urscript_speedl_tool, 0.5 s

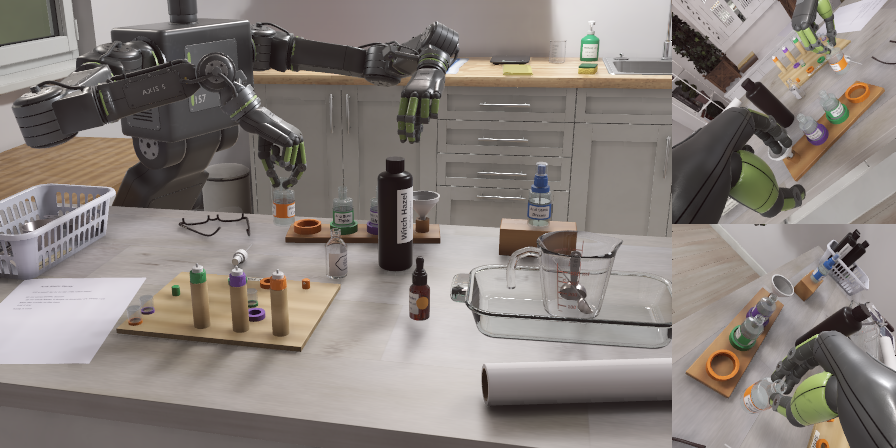R -106 381 1362, -1 100 0, 100 1 -6, 7, tips 15 35 124, 24 60 126, 6 54 125, -10 42 56, -22 41 51. L 142 346 1540, -8 98 -19, 37 21 91, 46, tips 15 -16 124, 24 -77 125, 6 -77 125, -10 -41 66, -21 -39 60. Base. Camera 512, -1 32 95, 100 3 0

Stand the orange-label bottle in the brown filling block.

speedl(in_tool([0.110, 0.075, 0.015, 0.01, 0.00, -0.07]), a=5) # right
rq_move(255) # right
set_thumb([0.000, 0.003, -0.003]) # right
set_index([0.001, 0.002, 0.000]) # right
set_middle([0.000, 0.000, 0.000]) # right
set_ring([0.000, 0.000, 0.000]) # right
set_little([0.000, 0.000, 0.000]) # right
speedl(in_tool([-0.001, 0.001, 0.000, 0.00, 0.00, 0.00]), a=5) # left
rq_move(134) # left
set_thumb([0.000, 0.000, 0.000]) # left
set_index([0.000, 0.000, 0.000]) # left
set_middle([0.000, 0.000, 0.000]) # left
set_ring([0.000, 0.000, 0.000]) # left
set_little([0.000, 0.000, 0.000]) # left
set_base([0.000, 0.000, 0.000])
